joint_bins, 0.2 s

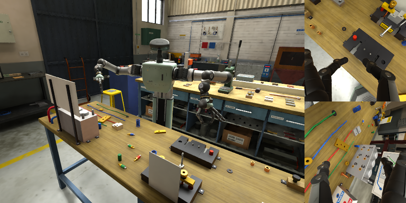R joints 110 121 -84 123 -72 35 66, 364 -452 256, 56 54 -63, 51 37 77, 126, tips 0 -76 145, 23 103 129, 0 74 147, -23 103 129. L joints 119 86 -108 119 -77 -21 -129, 524 494 190, 53 21 -82, 37 -93 0, 35, tips 0 27 145, 23 -102 129, 0 -26 146, -23 -102 129. Torso joints 716. Base. Camera 1490 493 655, -87 -34 -35, -37 93 2

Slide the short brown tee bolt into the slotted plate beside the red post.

135 116 119 127 125 114 76 255 128 128 128 128 128 128 128 128 128 128 128 128 127 128 127 128 129 127 128 72 128 128 128 128 128 128 128 128 128 128 128 128 130 128 128 128
